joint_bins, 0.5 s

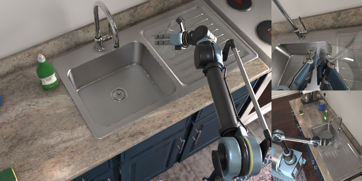R joints -17 -2 99 46 59 -30, 837 336 1090, 31 74 -60, 63 -63 -45, 9. Camera -194 227 2229, 54 11 -84, 24 -97 3

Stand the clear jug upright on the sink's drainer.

139 147 140 87 107 91 0
